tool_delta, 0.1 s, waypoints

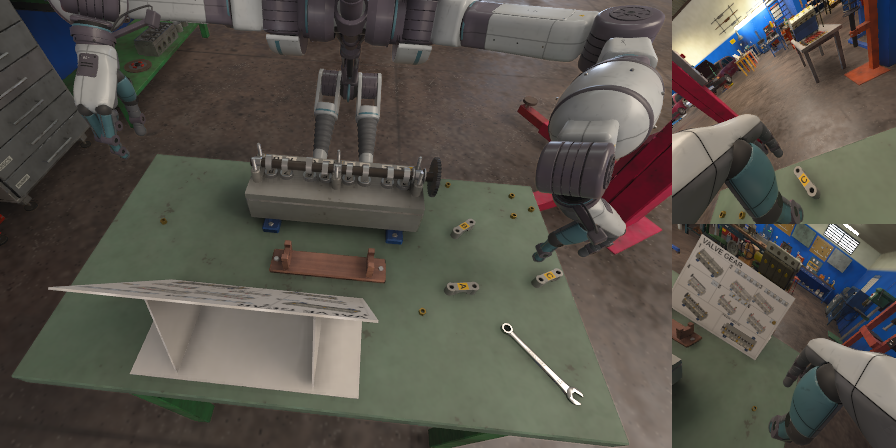R -407 431 544, 1 100 1, -9 1 -100, 33, tips 21 21 153, 22 95 154, 9 54 92. L 483 545 360, 0 100 1, -99 0 -13, 52, tips 21 -8 153, 21 -108 155, 9 -54 93. Base. Camera 651, 2 79 61, 100 -3 0

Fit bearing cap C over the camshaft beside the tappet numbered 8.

R501500500500500500499t500500500i500500500m500500499 L507491513500501493499t500500500i500500500m500500500 B500500500
